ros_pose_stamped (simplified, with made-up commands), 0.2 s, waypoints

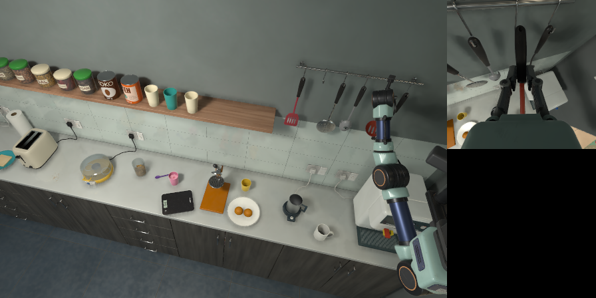R 704 118 1802, 75 -37 -56, -32 -93 18, 19. Base. Camera -451 630 2596, 64 13 -75, 23 -97 3
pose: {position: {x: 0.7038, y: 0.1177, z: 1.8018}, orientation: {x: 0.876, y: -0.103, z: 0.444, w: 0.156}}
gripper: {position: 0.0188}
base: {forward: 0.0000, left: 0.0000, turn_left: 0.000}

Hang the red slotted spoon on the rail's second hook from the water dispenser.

pose: {position: {x: 0.7047, y: 0.1172, z: 1.7928}, orientation: {x: 0.877, y: -0.103, z: 0.443, w: 0.156}}
gripper: {position: 0.0000}
base: {forward: -0.0002, left: 0.0001, turn_left: 0.000}
